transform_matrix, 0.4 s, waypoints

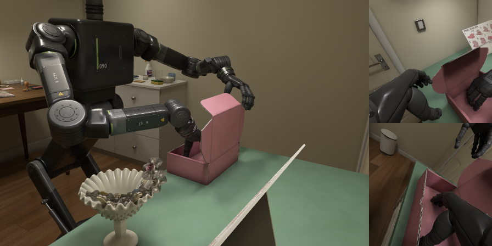R 465 7 796, 1 2 -100, 35 94 2, 96, tips 15 -9 123, 21 104 125, 4 104 125, -13 105 121, -28 103 103. L 515 195 963, 16 -43 -89, -94 21 -27, 67, tips 15 -5 124, 21 -85 125, 4 -89 125, -13 -91 122, -28 -88 109. Base. Camera 883 -808 1209, -48 83 -29, 86 51 3
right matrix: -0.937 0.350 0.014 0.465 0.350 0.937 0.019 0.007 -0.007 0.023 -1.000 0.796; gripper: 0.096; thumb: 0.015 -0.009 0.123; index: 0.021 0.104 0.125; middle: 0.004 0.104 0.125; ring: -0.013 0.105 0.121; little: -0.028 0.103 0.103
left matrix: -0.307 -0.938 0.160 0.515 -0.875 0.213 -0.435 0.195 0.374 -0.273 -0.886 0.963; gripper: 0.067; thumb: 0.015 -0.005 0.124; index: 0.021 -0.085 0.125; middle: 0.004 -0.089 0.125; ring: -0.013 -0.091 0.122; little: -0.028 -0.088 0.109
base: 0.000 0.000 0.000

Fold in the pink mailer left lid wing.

right matrix: -0.936 0.352 -0.010 0.462 0.353 0.936 -0.007 0.003 0.007 -0.010 -1.000 0.785; gripper: 0.083; thumb: 0.016 -0.006 0.124; index: 0.021 0.104 0.124; middle: 0.004 0.093 0.126
left matrix: 0.134 -0.980 0.149 0.583 -0.786 -0.197 -0.585 0.210 0.603 -0.038 -0.797 0.910; gripper: 0.046; thumb: 0.015 -0.017 0.124; index: 0.021 -0.074 0.125; middle: 0.004 -0.077 0.125; ring: -0.013 -0.076 0.122; little: -0.028 -0.077 0.109
